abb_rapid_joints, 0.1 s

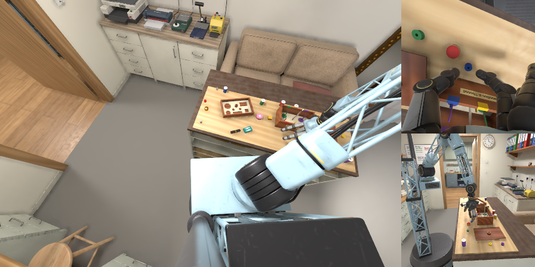R joints 62 48 7 115 -19 17 -125, 380 -478 61, 0 0 -100, 8 100 0, 35, tips 0 -31 176, 30 125 156, 0 28 178, -30 125 156. Torso joints 663. Camera 1 200 952, 43 -2 -90, -5 -100 0
MoveAbsJ [62.3,48.1,7.3,115.3,-18.5,17.4,-125.1], vmax, fine, tool0;
g_MoveTo 35.2;
Set_thumb [0.0,-30.6,175.8];
Set_index [30.3,125.1,156.4];
Set_middle [0.0,27.9,178.1];
Set_ring [-30.3,125.1,156.4];
Set_torso [662.8];

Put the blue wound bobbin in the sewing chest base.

MoveAbsJ [62.2,48.3,7.2,115.2,-18.6,17.3,-125.0], vmax, fine, tool0;
g_MoveTo 34.2;
Set_thumb [0.0,-29.9,175.9];
Set_middle [0.0,26.4,178.0];
